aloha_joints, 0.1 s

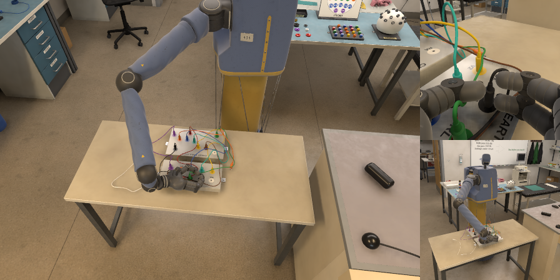R joints 75 45 -105 65 -67 71 85, 734 -286 67, -38 86 -34, 92 40 0, 10, tips 0 -17 159, 15 16 160, -15 16 160. Torso joints 729. Base. Camera 1490 -229 1249, -64 -1 -77, -1 100 0
[1.310, 0.789, -1.839, 1.143, -1.171, 1.232, 1.478, 0.07, 0.000, -0.017, 0.159, 0.015, 0.016, 0.160, -0.015, 0.016, 0.160, 0.729, 0.000, 0.000, 0.000]

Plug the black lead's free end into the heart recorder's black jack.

[1.308, 0.789, -1.837, 1.143, -1.169, 1.232, 1.479, 0.02, 0.000, -0.014, 0.159, 0.015, 0.011, 0.160, -0.015, 0.011, 0.160, 0.729, 0.000, 0.000, 0.000]
